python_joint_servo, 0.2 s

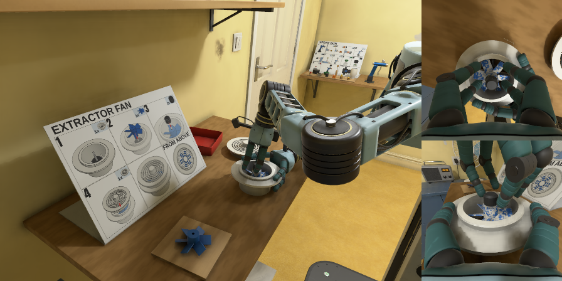R joints 8 0 -52 87 -111 18 -153, 404 224 43, 38 92 -11, 92 -39 1, 112, tips 20 -68 130, 19 70 129, -19 70 130, -19 -70 129. L joints 64 65 -72 125 -112 89 -14, 425 245 83, 17 6 -98, 32 -95 0, 35, tips 18 26 131, 19 -25 131, -19 -25 131, -19 25 131. Torso joints 724. Base. Camera 162 936 520, 45 -77 -45, -85 -52 2
right.servo_j([0.145, 0.007, -0.902, 1.523, -1.944, 0.309, -2.669])
right.gripper.move(0.112)
right.move_thumb(0.020, -0.068, 0.130)
right.move_index(0.019, 0.070, 0.129)
right.move_middle(-0.019, 0.070, 0.130)
right.move_ring(-0.019, -0.070, 0.129)
left.servo_j([1.119, 1.135, -1.257, 2.175, -1.961, 1.551, -0.240])
left.gripper.move(0.035)
left.move_thumb(0.018, 0.026, 0.131)
left.move_index(0.019, -0.025, 0.131)
left.move_middle(-0.019, -0.025, 0.131)
left.move_ring(-0.019, 0.025, 0.131)
torso.move(0.724)
base.move(0.000, 0.000, 0.000)

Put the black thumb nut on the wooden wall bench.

right.servo_j([0.146, 0.006, -0.903, 1.514, -1.940, 0.308, -2.671])
right.move_thumb(0.018, -0.068, 0.130)
right.move_index(0.019, 0.071, 0.129)
left.servo_j([1.150, 1.193, -1.290, 2.180, -1.876, 1.413, -0.892])
left.move_index(0.019, -0.026, 0.131)
